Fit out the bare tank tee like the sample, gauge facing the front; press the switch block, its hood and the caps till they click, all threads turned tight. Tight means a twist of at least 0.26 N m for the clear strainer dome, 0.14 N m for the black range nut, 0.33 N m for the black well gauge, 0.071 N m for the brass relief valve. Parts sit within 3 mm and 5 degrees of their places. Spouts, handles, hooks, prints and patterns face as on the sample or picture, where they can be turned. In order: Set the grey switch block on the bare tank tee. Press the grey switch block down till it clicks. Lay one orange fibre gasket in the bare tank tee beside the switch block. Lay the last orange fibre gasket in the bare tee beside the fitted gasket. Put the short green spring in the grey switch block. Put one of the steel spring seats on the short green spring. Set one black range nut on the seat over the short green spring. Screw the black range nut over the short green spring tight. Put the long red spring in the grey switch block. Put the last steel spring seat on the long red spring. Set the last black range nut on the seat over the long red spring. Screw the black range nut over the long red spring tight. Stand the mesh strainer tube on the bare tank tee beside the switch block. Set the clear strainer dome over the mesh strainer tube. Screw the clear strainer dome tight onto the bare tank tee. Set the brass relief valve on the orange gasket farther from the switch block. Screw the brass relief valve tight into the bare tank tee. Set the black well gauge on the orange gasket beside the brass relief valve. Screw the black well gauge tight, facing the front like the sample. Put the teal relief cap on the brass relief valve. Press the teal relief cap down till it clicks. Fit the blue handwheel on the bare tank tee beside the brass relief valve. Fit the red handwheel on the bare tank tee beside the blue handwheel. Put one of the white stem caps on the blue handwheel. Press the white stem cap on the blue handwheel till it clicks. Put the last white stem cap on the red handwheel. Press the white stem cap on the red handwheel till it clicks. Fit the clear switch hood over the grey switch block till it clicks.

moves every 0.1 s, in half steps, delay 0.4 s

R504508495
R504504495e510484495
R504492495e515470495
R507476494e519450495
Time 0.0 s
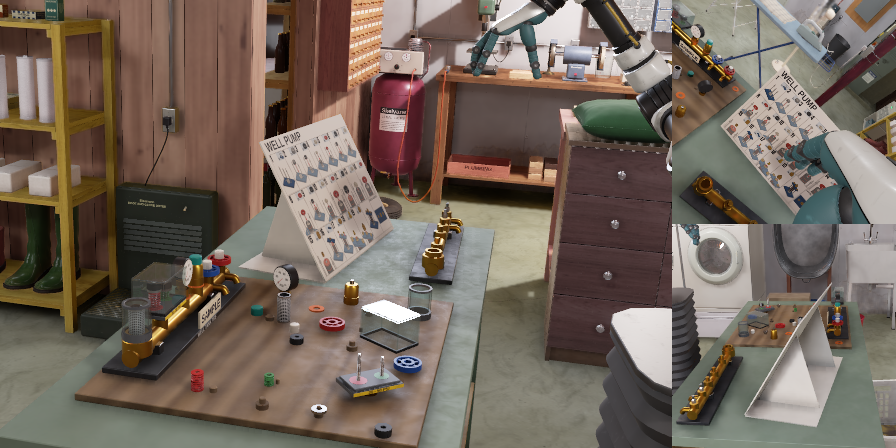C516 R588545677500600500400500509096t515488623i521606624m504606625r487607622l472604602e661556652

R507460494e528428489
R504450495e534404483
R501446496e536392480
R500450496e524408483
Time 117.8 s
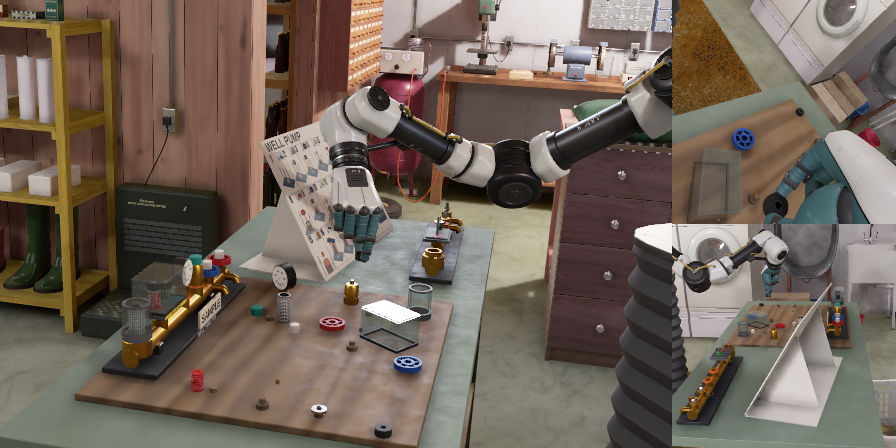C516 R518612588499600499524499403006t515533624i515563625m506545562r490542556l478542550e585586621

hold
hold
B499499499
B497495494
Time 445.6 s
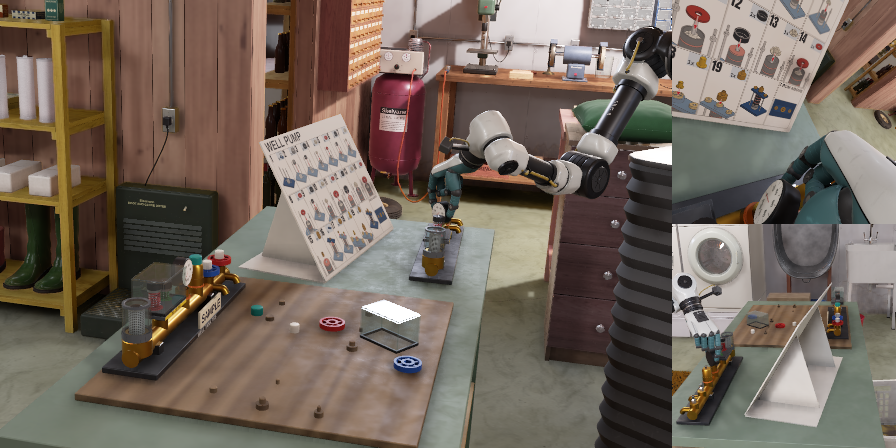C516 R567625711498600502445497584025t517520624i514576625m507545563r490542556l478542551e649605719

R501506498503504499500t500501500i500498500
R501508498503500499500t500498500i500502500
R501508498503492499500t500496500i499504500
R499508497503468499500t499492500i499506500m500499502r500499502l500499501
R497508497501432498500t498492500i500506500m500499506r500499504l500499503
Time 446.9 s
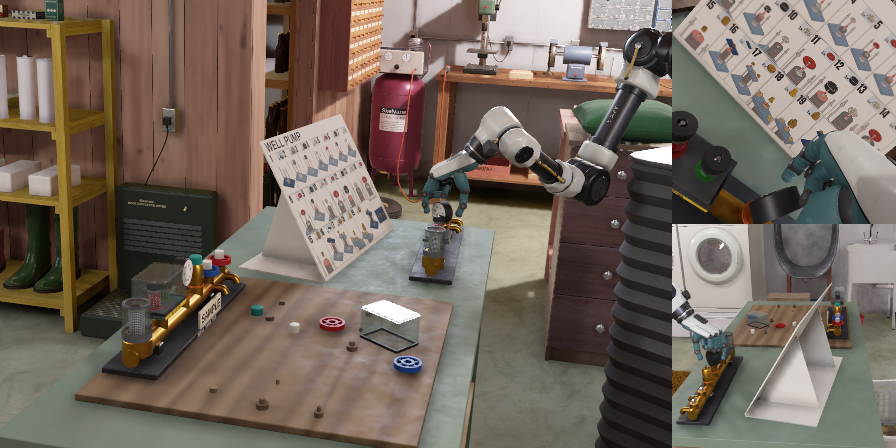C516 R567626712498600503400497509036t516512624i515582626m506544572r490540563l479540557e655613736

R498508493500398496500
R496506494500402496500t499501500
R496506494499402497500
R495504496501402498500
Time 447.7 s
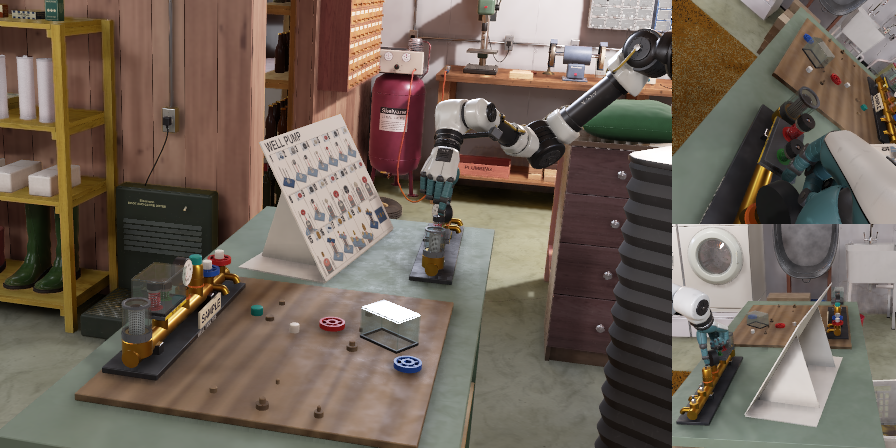C516 R568626712498600500480500402035t515513624i515582626m506544574r490540566l479539559e637597772

R503504493501454498500
hold
hold
R500504496501500498500
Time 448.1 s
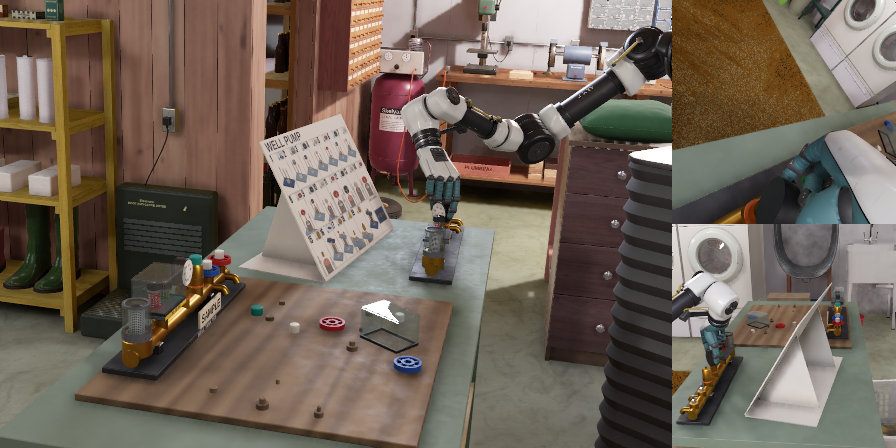C516 R567626712499600500549500413035t515513624i515582626m506544574r490540566l479539559e627592757

hold
hold
hold
Rt500501500i500499500
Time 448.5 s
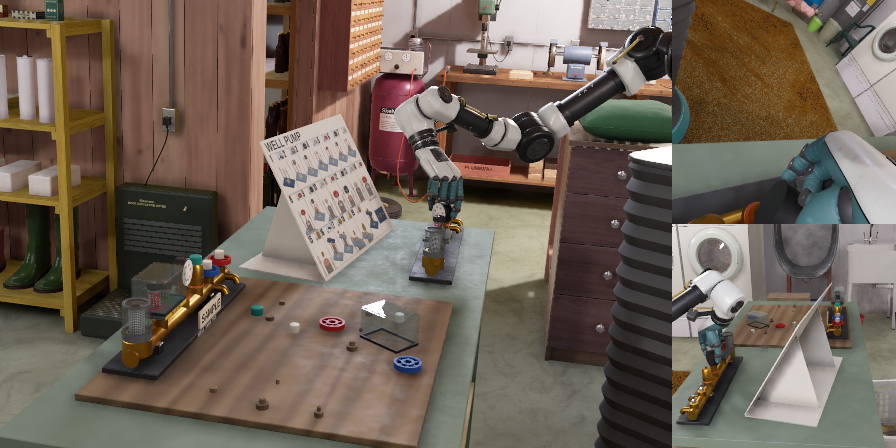C516 R567626712499600499558500419035t515513624i515582626m506544574r490540566l479539559e625590751

R500504494t500505500i500495500
hold
R498504493t500504500i500495500
Rt500499500i500494500
R500504494502502501500i500494500
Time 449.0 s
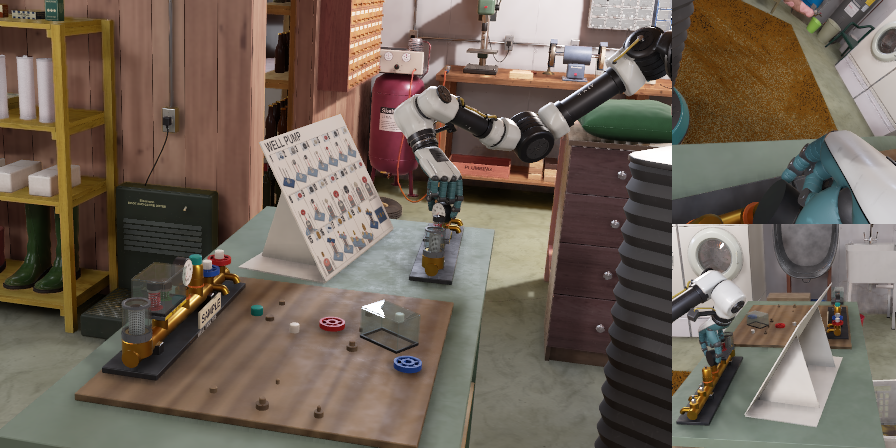C516 R567625712500600499558499419035t515513624i515582626m506544574r490540566l479539559e624590750

R500506494502510501500t500508499i501491498
R499508497502546501500t502526494i503476493m500500497r500500497l500500498
R499508497500586500500t504540487i506462485
R500508496499604502500t506543485i506459483m500500497r500500497l500500497
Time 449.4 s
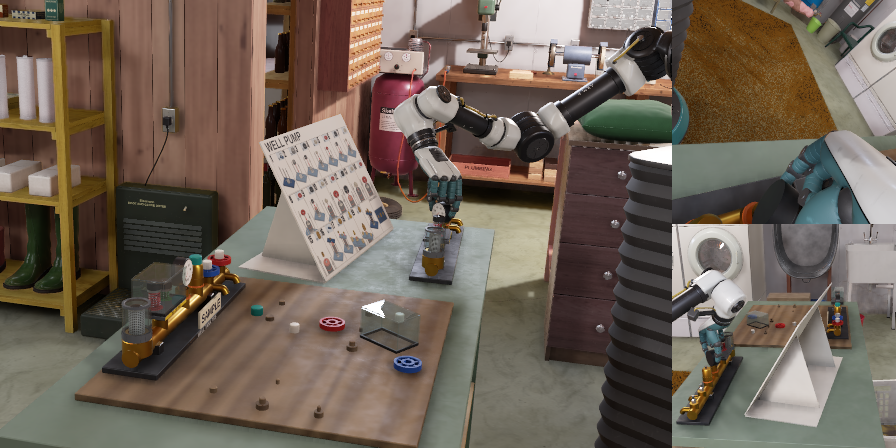C516 R567625712500600499558499419029t515516624i515577626m506544574r490540566l479539559e624589750

R499510491499604502500i506458482m500500497r500500497
R496510488499582502500t511541485i507458483m500500497r500500497l501501498
R496510488498556499500t516541485m500500497r500500497l501501498
R495510490501498498500t519541485i503459482m500500497r500500497l501501498
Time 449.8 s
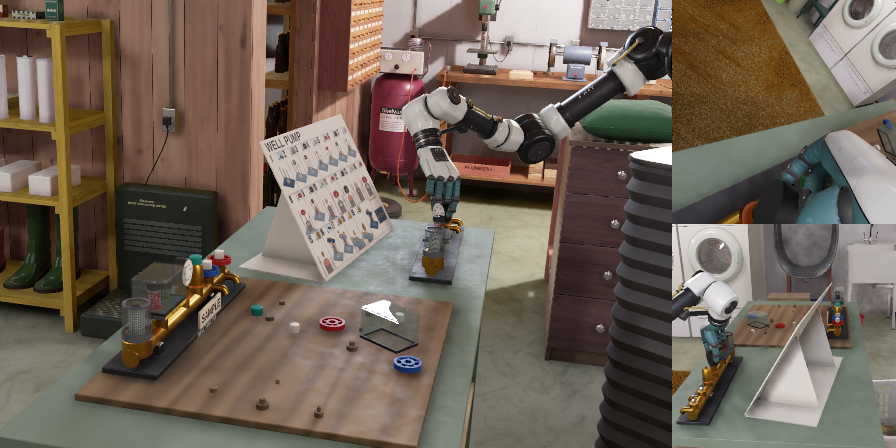C516 R567625712499600500540500408026t513518624i516574625m506544573r490540565l479539558e628592760

Rt522542485i503460483m500500497l500500498
Rt522542484m500500497r500501497l500500498
hold
Rm500501498l500501498
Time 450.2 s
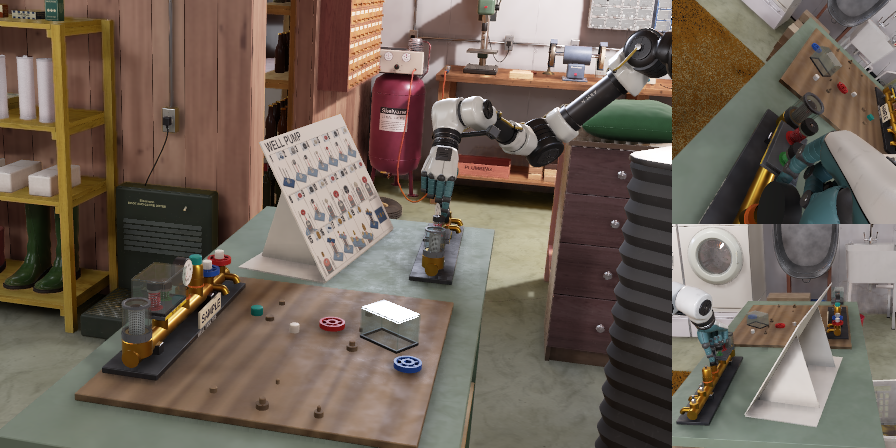C516 R568625712498600500479499402024t503520623i519573625m506544569r490540561l479540556e636596772

Rt519542485m500501498
Rt510521496i500480495m500500499
R497510492501502498500t500499500i500500501m500499501r500500501l500499501
R496510494501498496500t500498500i500502500
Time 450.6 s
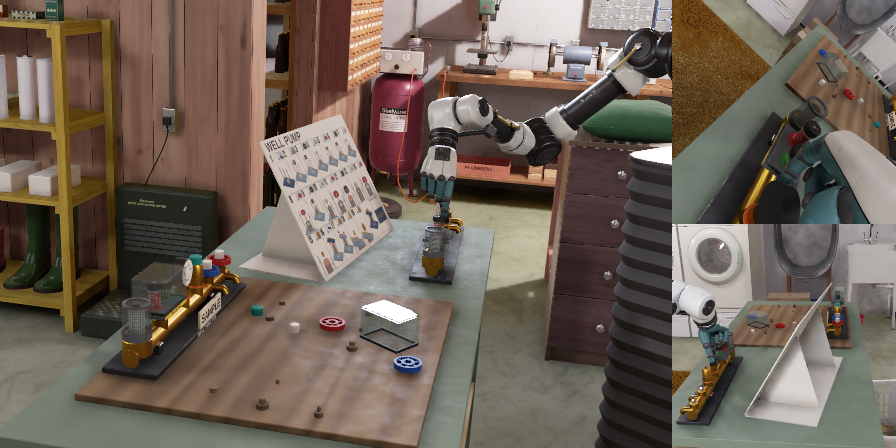C516 R567625712499600500485500401024t507519623i518573625m506544565r491541557l479541553e635595771

R496510494501490498500t500496500i500504500
R496510494503470499500t503490500i499508500m500500503r500500502l500500502
R498506495503450499500t506493501i498509500m500500506r500500504l501498503
R500504494501452498500t507497501i497507500m500500506r500499503l501499505
R501504492500472500500t505502500i498499499m500500506
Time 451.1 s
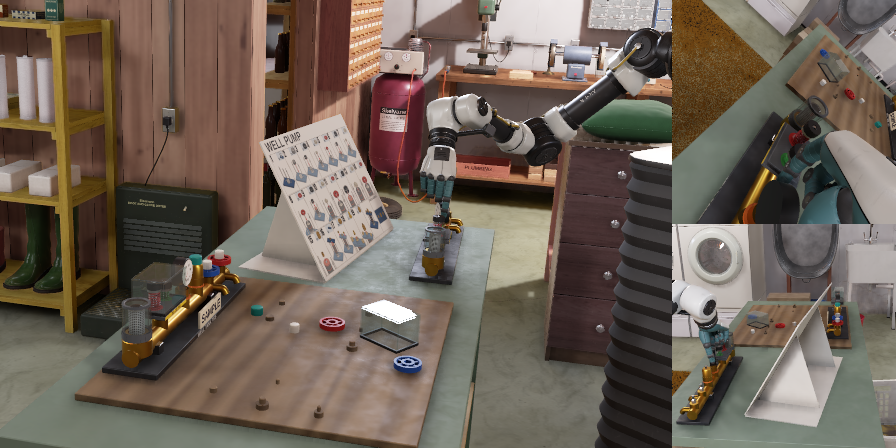C516 R567625712500600500485500401028t506517624i518576626m506544564r491541558l478540552e634595770

Rt503503500m500500504r499500502l500500503
Rt502502500i500497500r499500502
Rl500500502
Rt501504500i500495500m500500501r500500503
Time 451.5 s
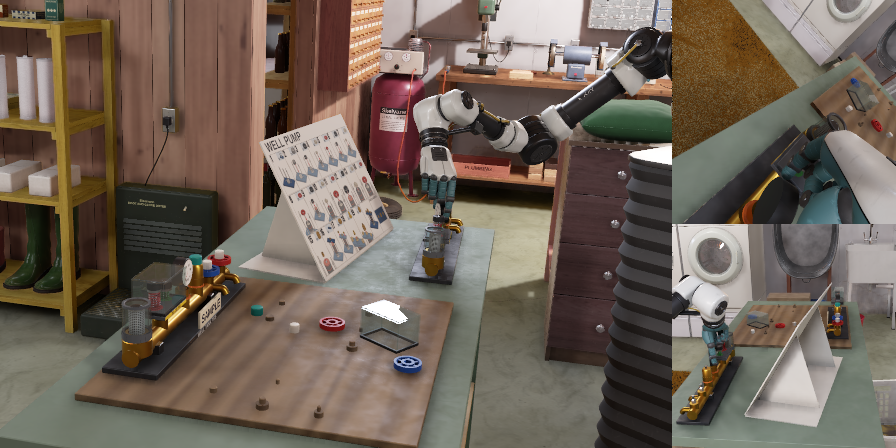C516 R567625712500600500513500401039t512510624i516585626m506544570r491540561l479539557e630593765

hold
R501510492501498498500t500504500i500495500
Rt500504500i500495500
R500508494t500504500i500501500
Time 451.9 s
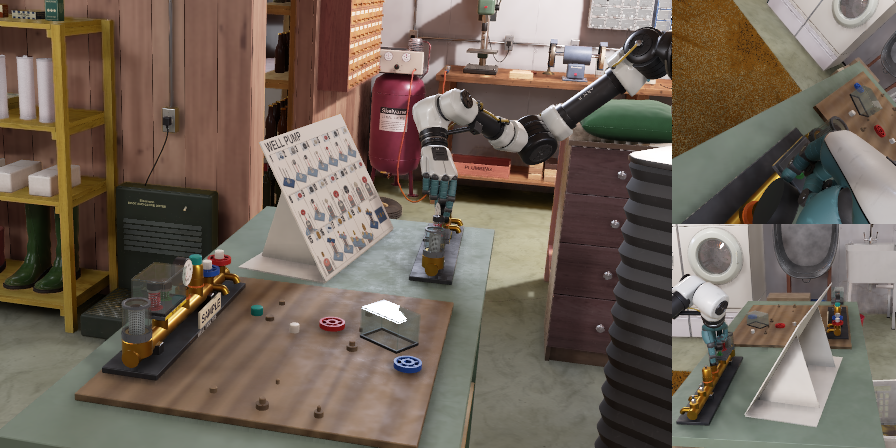C516 R567625712499600500514500401035t515512624i515582625m506543574r490540563l479539559e630593764

Rt500501500i500499500
Rt502517497i502482497m500500498r500500499l500500498
Rt503532491i504465490m500500497r500500497
Rt504541485i506458483m500500497l501500497
R500508494503496499500m500500497r500500497
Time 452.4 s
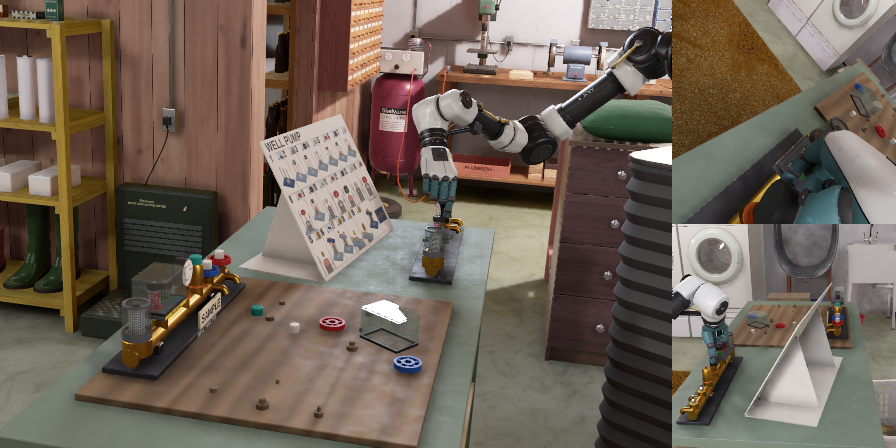C516 R567626712500600500515500401029t515517624i515578625m506543574r490540566l479539560e630593764

Rt505543483i507457482m500500497r500500497l501501497
Rt505542484m500500497
R500508494500498500500t504542484m500500497r500500497l500500498
Rm500500497r500501497l500500498
R500508494501494498500
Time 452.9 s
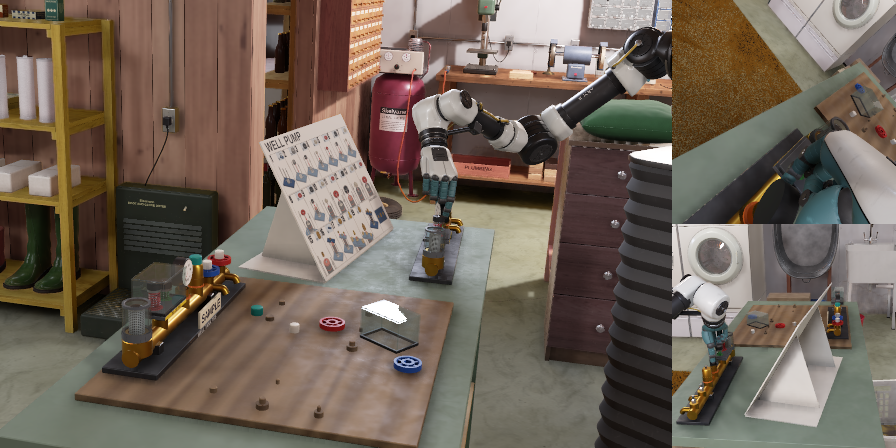C516 R567625712500600500515500401025t515519624i515575625m506543571r490540563l479539557e630593764

R498508493501480498500m500500497r500501498l500501498
R500508494501464498500
R500506494501454498500
R502506494503452499500t500542484m500501498r499501499l500501499
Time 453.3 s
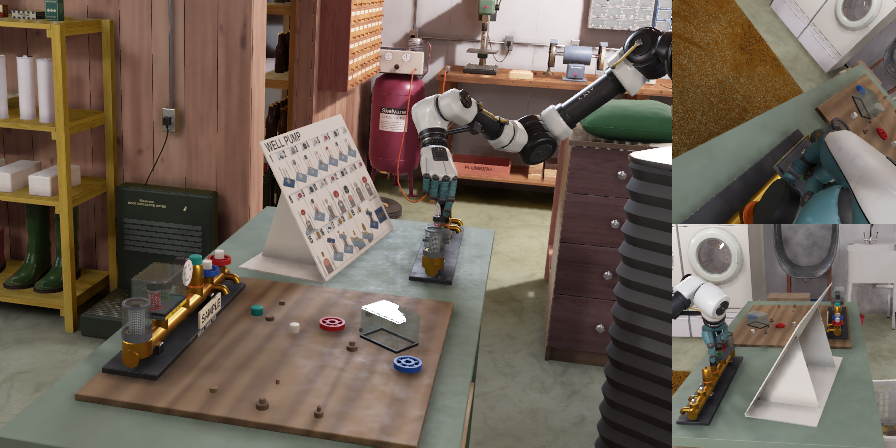C516 R567625712500600500516500401025t515520624i514575625m506544567r490540560l479540554e630593764

R504506495503452499500
R506506496501456498500t495541484m500501499l500501499
R504506495501470498500t494541484r500501499
R504506495
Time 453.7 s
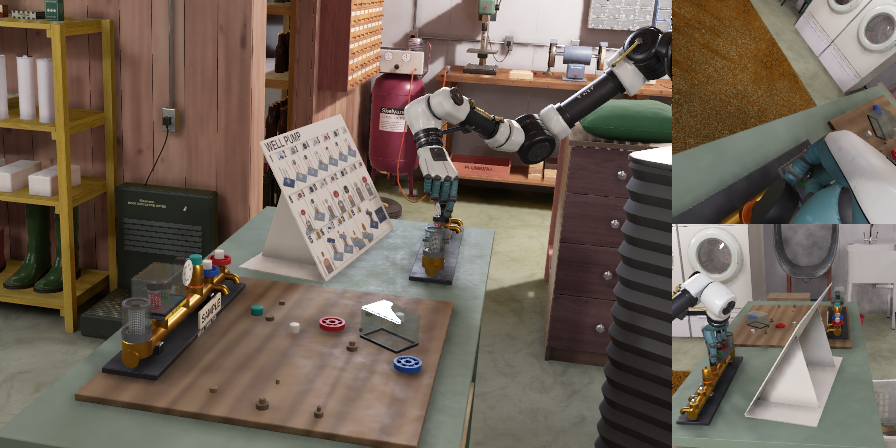C516 R567625712500600500531500405024t519520624i514575625m506544564r490541557l478541552e627592758

hold
hold
Rt499539486i507458483
Rt499520495i504478495
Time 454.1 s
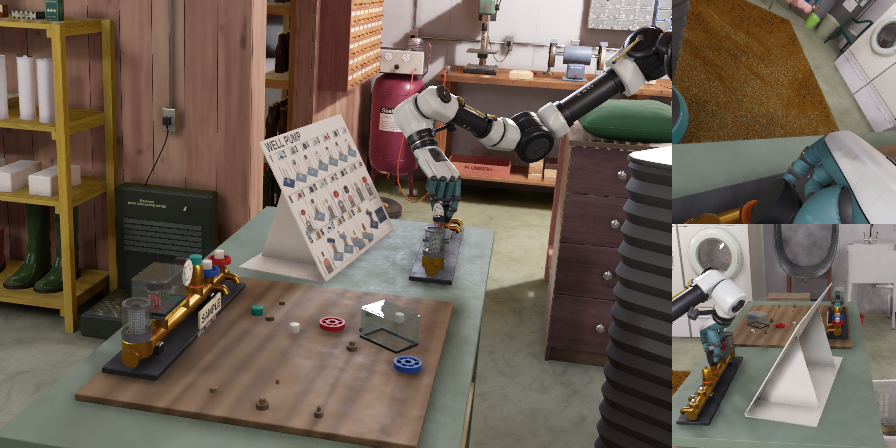C516 R567625712500600501558500418025t519520624i514575625m506545563r490542556l478542551e624589749

R500508494501498498500t501500500i499500500
R500508494501504498500t501498500i498503500
R500508496501518498500t502497500i499505500
R500508496500554500500t501492500i500509500m500499503r500499502l500499502
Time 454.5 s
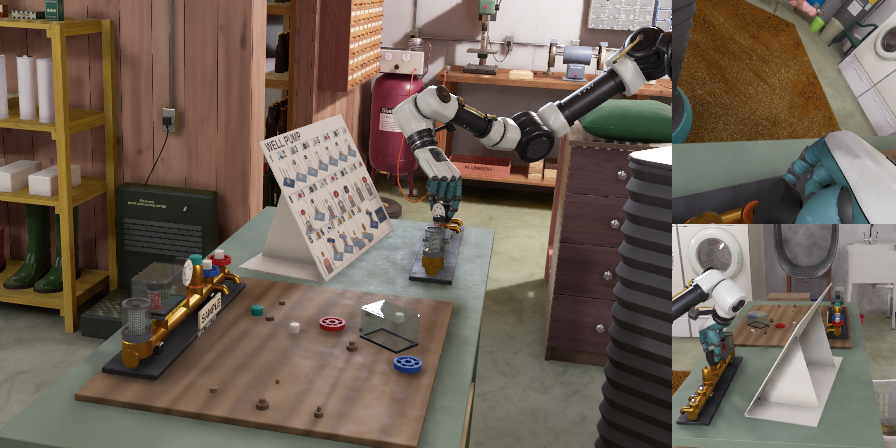C516 R567625712500600501559501419025t516520624i514575625m506545563r490543556l478542551e624589749

R500506496500586500500t500493500i501506500m500499506r500499504l501498503
R502506494499600502500t499496500i501501500r500497505l501498506
R502506490499600502500t499501500m500500506r500499506l500500504
R502510484499596502500t499502500m500500506r500500504l500500503
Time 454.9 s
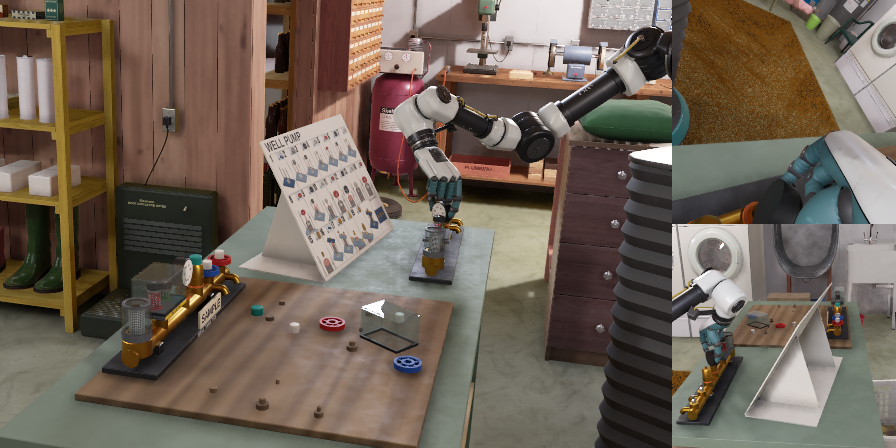C516 R567626712501600501557500418030t516516624i514577625m506545563r490543556l478542551e624590750

R500510483499594502500i500499500r500501503l500500502
R498512484499596502500m500500503r500500502
R496510488499600502500r500500502
R495510490499604504500t500501500l501500501
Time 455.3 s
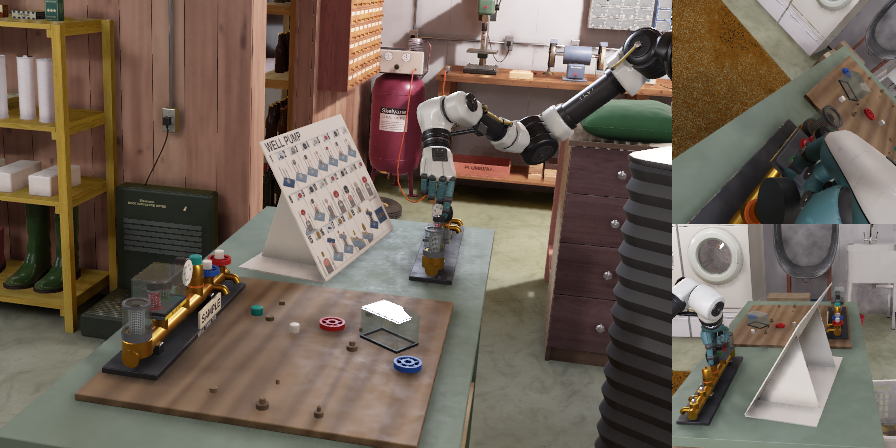C516 R567626713500600501503501400038t516510624i515583625m506544568r490540561l479540556e633594769

R497508492500606504500r500500501
R496508494500610504500
R496508494501610503500l500499501
R495510496501612503500
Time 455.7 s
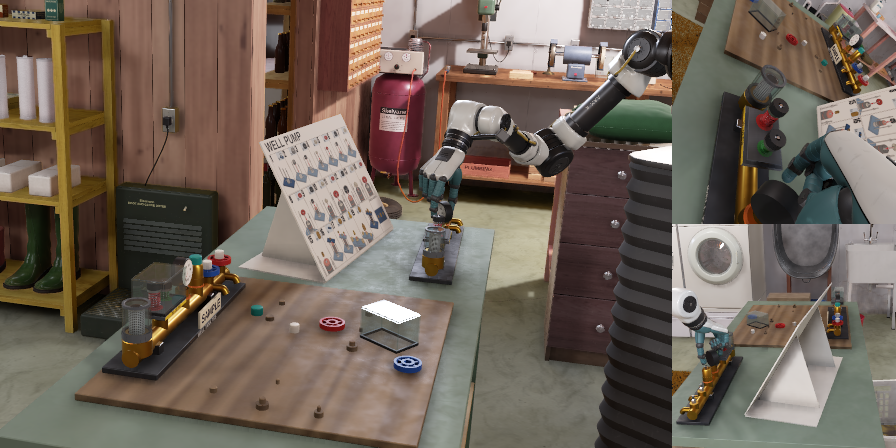C516 R567626712500600500439500421036t515512624i515582625m506544574r490540565l478540558e644603769

R496508499504612501500
R496508499504612501500
R496508499502610501500
R496508499502592501500
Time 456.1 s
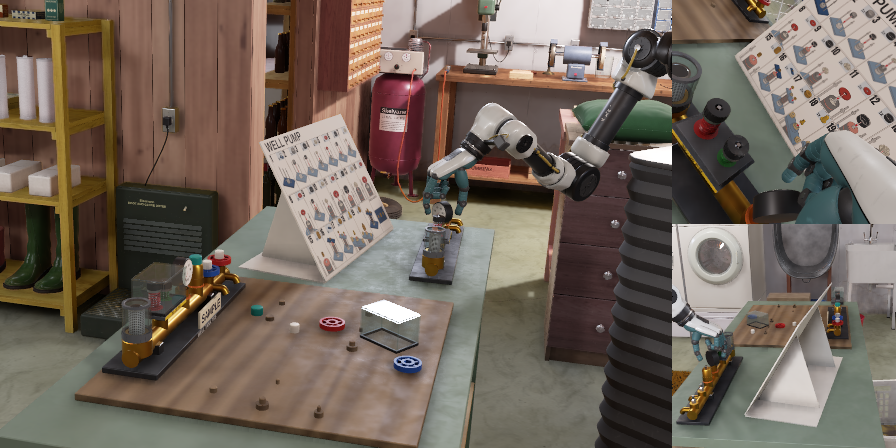C516 R567625711498600499400498492035t515512624i515582625m506544574r490540566l479540559e654613746

R498506499502552501500
R499506497502518501500
hold
hold
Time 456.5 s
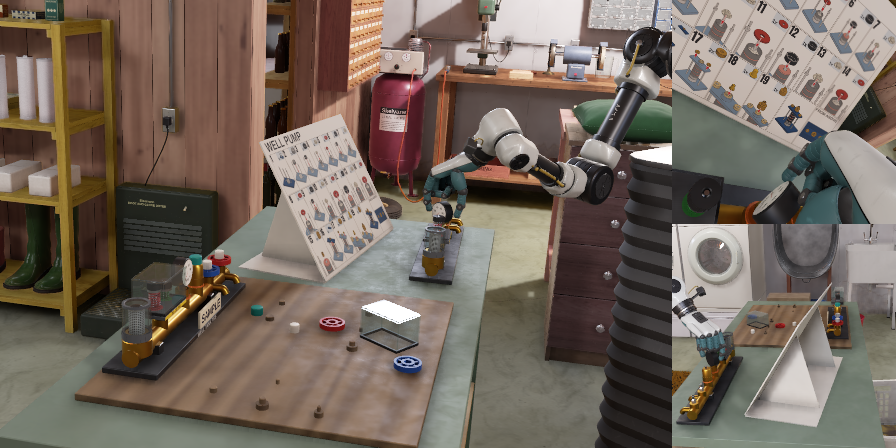C516 R567625711497600501417497556035t515512624i515582625m506544574r490540566l479539560e653609725

Rt500504500i500495500
R497506497
Rt500504500i501495500
R497506497t500504500i501495500
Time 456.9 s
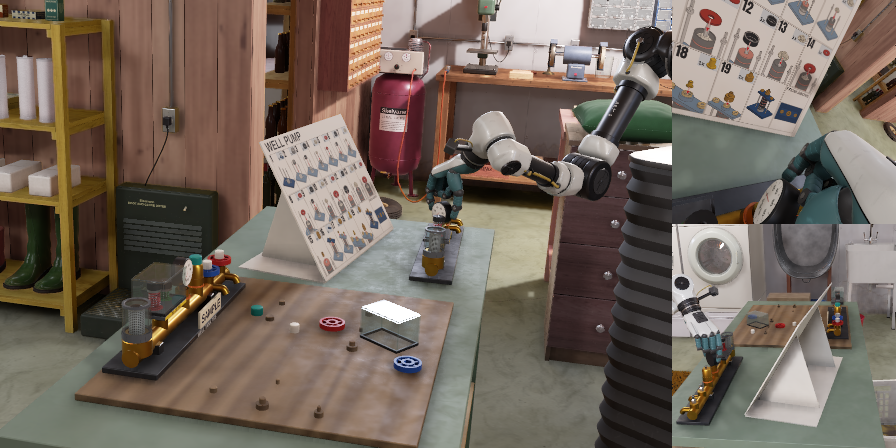C516 R567626712497600503439496580035t515512624i515582625m506544574r490540566l479539560e651607720

Rt500504500i500499500
R498506495500492500500t500504499i500495499
R498508495501458498500t501516497i502483497m500500498r500500498l500501498
R497508497501420498500t502527493i504472493m500500497r500500497l501500497
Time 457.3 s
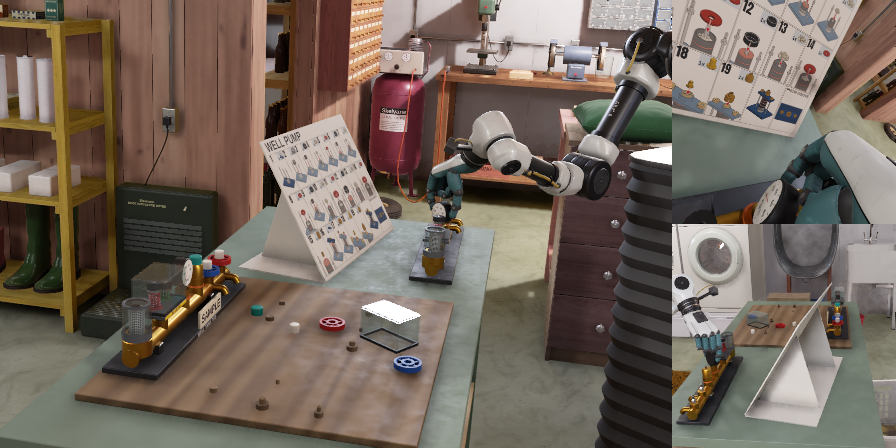C516 R567625712497600503439496579029t515516625i515577625m506544574r490540566l479539560e651607720

R499508497501396498500t501530491i504470491m500500497l501501497
R498508495501390498500t501532491i504469491m500500497r500500497l501501497
R496510494501390498500m500500497r500500497
R497510492501390498500m500500497l500500498
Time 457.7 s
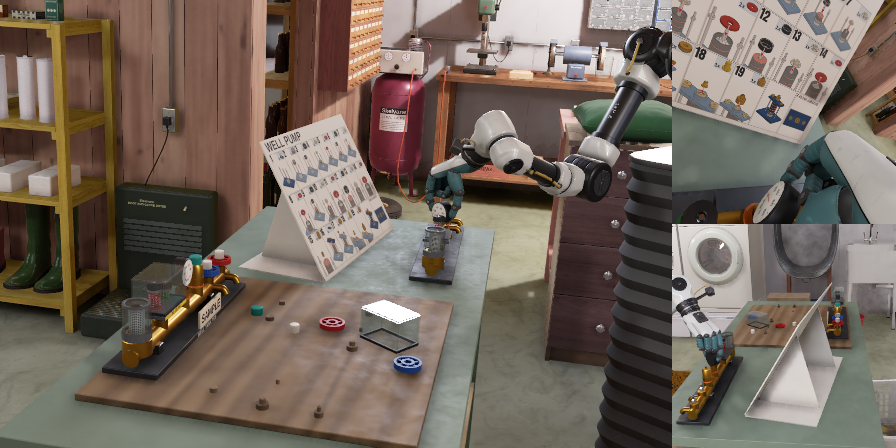C516 R567626712498600502426497567027t516518624i515575625m506544573r490540565l478539559e652608722

R497512490501392498500i503471491m500500497r500500497l500500498
R497512490501390498500
R497512490499392497500m500500497r500501497l500501498
R499512491500394496500
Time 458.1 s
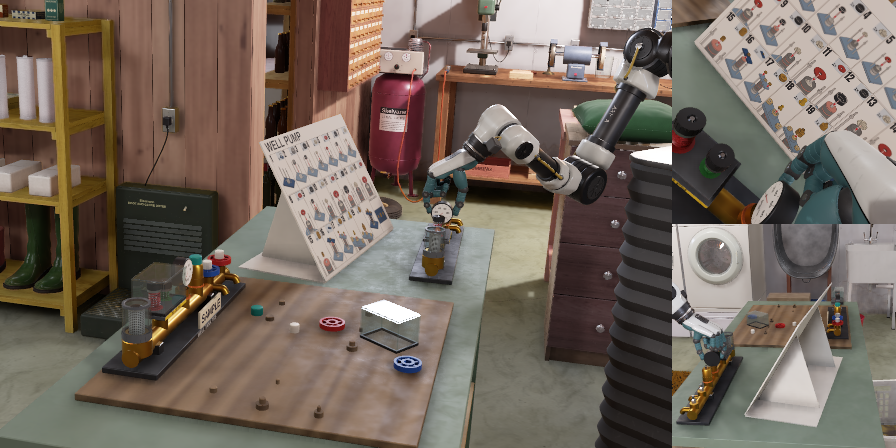C516 R567625712497600501400497498026t517517624i517574625m506544569r490540561l479540555e654613741

R499512491500398496500t503533491m500500497l500501498
R499512491501402496500m500501498r500501498
R500510494501404496500
R500508496501404496500
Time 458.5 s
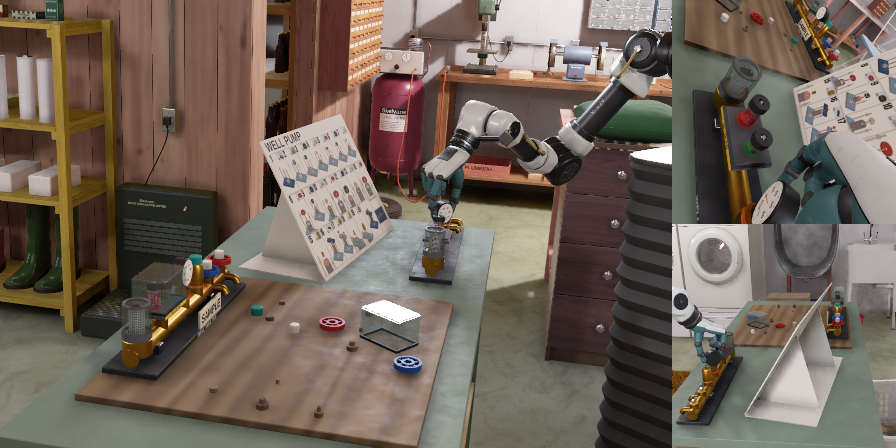C516 R567625712498600500429498430026t515518624i517574625m506544566r490541558l479541553e646606765

R499508497501398496500m500501499r499502499
R499508497503394497500
R499506497503410497500
R501506496503448497500
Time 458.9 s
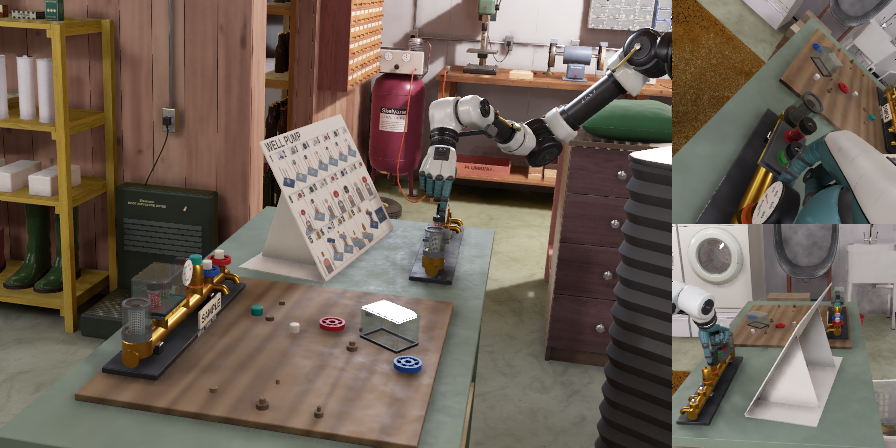C516 R567625712499600500488500401026t515518624i517574625m506545563r490542556l478542551e635596770

hold
R501506498
hold
Rt503526493i501475493
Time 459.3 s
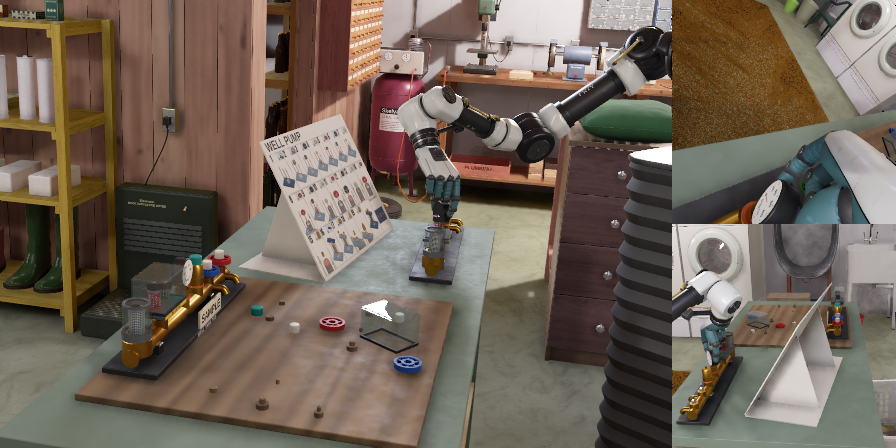C516 R567625712500600500545500411026t516518625i517574625m506545563r490543556l478542551e626591754

R500506496506500502500t501510498i500490498
R500506496509500505500t500499500i500501500
R500506494507506505500t500497500i501502500
R500506494506518502500t500495500i501503500
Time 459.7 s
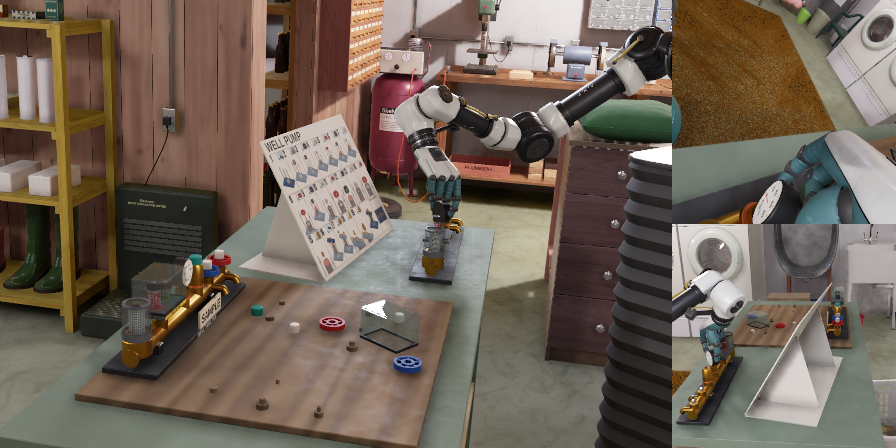C516 R567625712501600500552499415026t515518624i517574625m506545562r490543556l478542551e625590751

R498508495502550501500t500492500i500506500m500499505r500499502l500499503
R498508495502584501500t500495500i498507500m500499506r500498506
R501508492500600500500t500498500i498504500m500500506r500498504l501498506
R501510487499602502500t500501500m500500506r500498506
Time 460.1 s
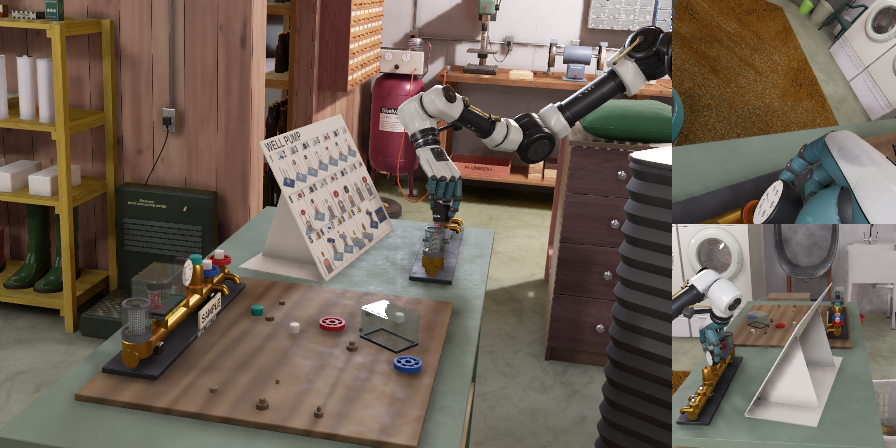C516 R567625712499600503551503414029t515517624i517577625m506545562r490543556l478542551e625591751

R499510485499600502500i499498500m500499505r500499505l500500503
R499510485499598502500i500497500m500499504l500500502
R497510486499600502500l500500502
R495510490499604504500m500500501r500500501
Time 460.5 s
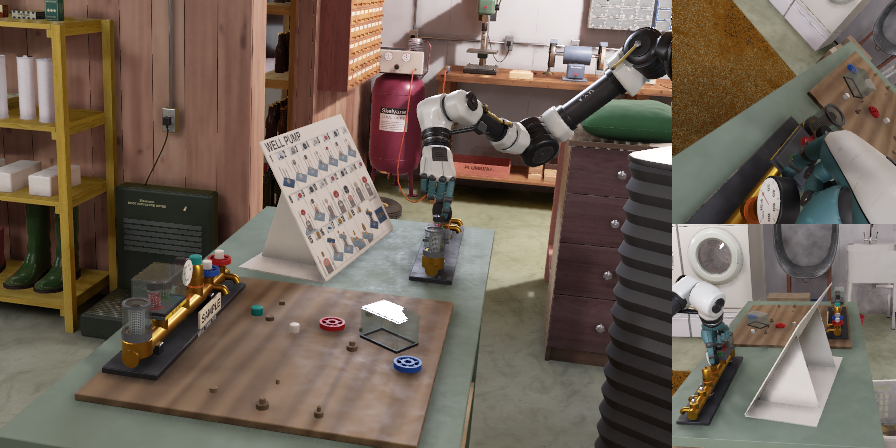C516 R567625713500600504494504400038t515511624i515584625m506545569r490541561l478540556e631594765

R495510492499610504500m500500501r500500501
R494510493501612503500
R496510494501610503500
R497510497504612501500
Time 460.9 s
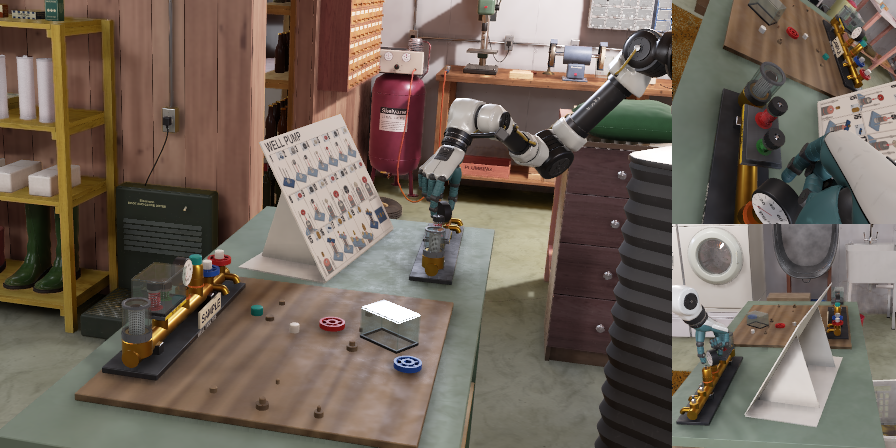C516 R567625712502600503431503428036t515512624i515581625m506544574r490540565l478539559e641602767

R496510499504612501500
R496508499502612501500
R496508499502612501500
R498508499502614501500
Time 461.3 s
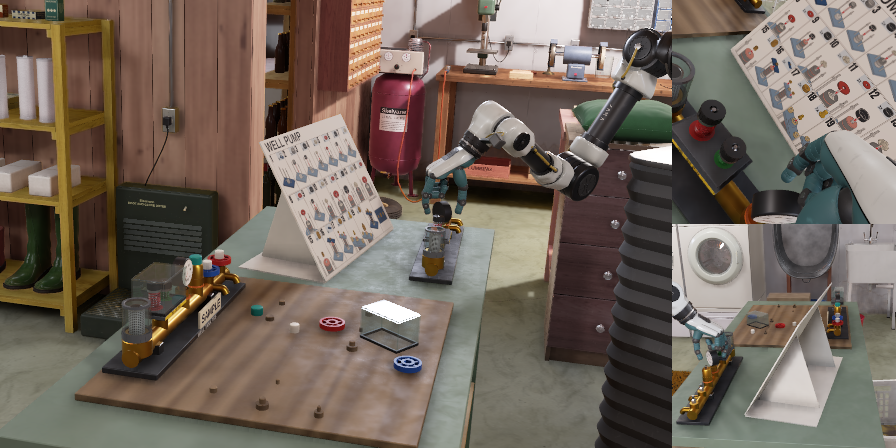C516 R567625711502600500400502497035t515512624i515581625m506544574r490540566l478539559e652612746

R498508499502590501500
R499508497502546501500
hold
R500506496501502498500
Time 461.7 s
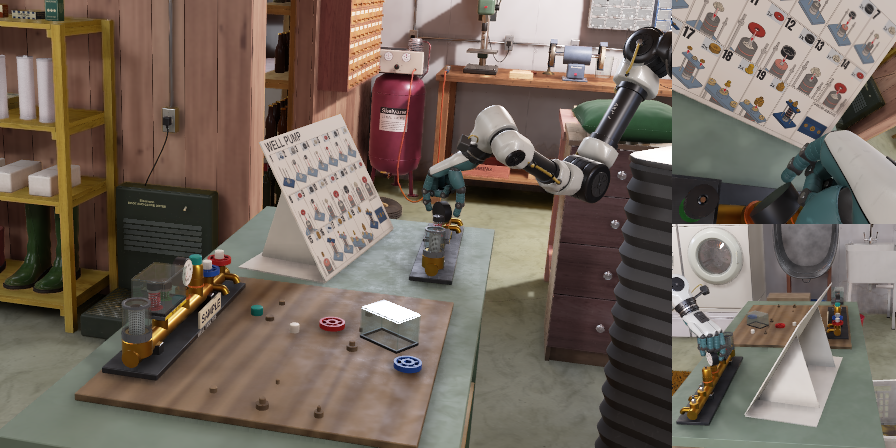C516 R567625712501600499427501568035t515512624i515581625m506544574r490540566l478539559e652609726

hold
hold
hold
hold
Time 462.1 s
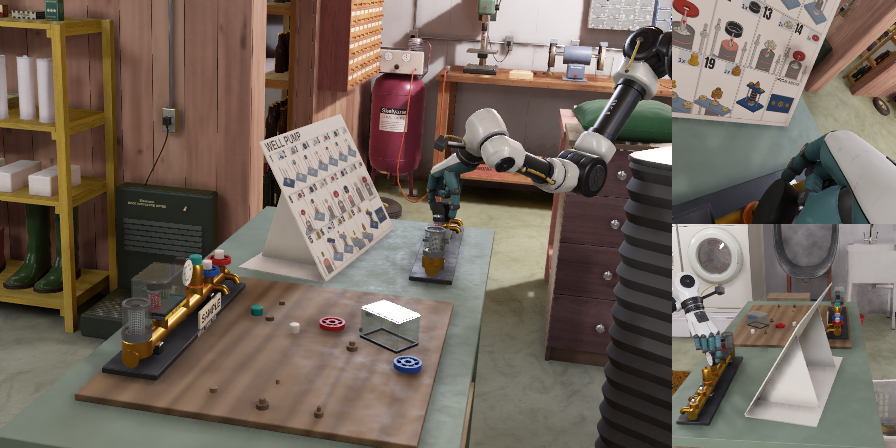C516 R567625712500600500450500587035t515512624i515581625m506544574r490540566l478539559e648604719

R497506497
hold
R497506497
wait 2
Rt500505500i500495500
hold
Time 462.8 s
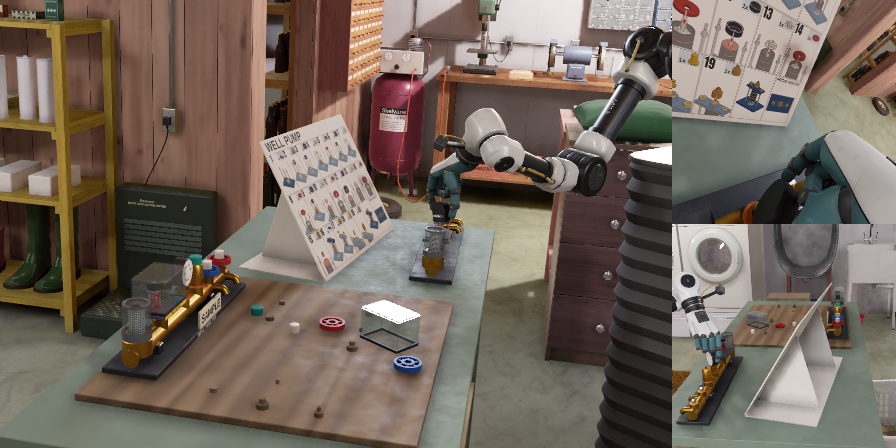C516 R567625712500600500450500587035t515512624i515581625m506544574r490540566l478539559e647604719

Ri500495500
R498506495500500500500t500504500i500495500
Rt500499500i500499500
R498506495500492500500t501511498i501489498m500500499r500500499l501500499
R497508497501456498500t502523495i503478495m500500497r500500497l501500497
R497508497501416498500t503531492i504469491
R498508495501394498500m500500497r500500497
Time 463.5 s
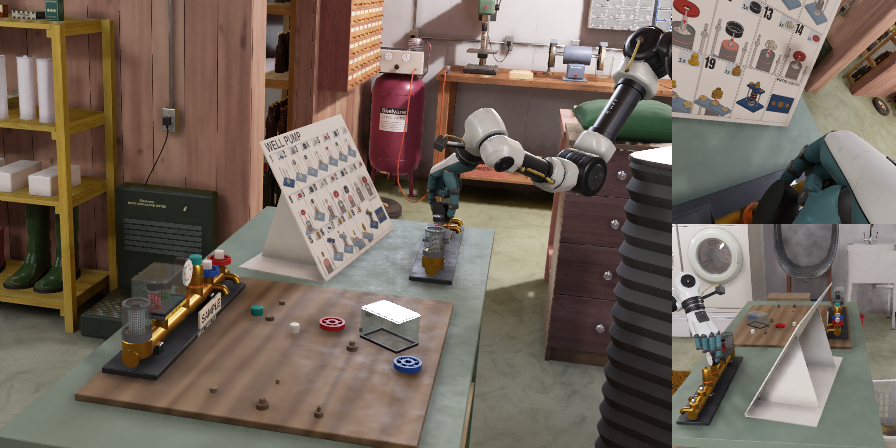C516 R567625712500600500450500587029t515516625i515577625m506544574r490540566l478539559e647604719

R498508495501386498500t502532491i503470491m500500497r500500497l501500498
R496510494501386498500m500500497l501501498
R497510492500386500500m500500497r500500497l500501498
R497512492500386500500m500500497r500501497l500500498
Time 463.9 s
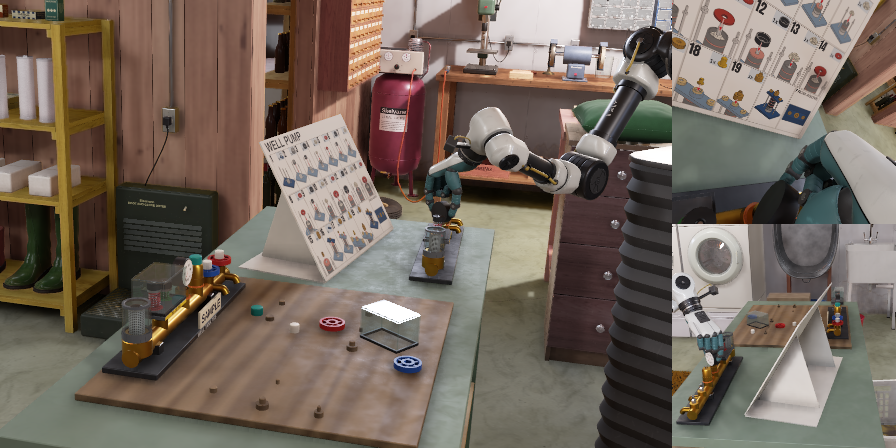C516 R567625712501600500428501569026t515518624i516574625m506544572r490540563l479540557e650608724

R497512492501386498500
R497512492501386496500m500500497r500501497l500501498
R497512492501386496500
R498512493500392496500
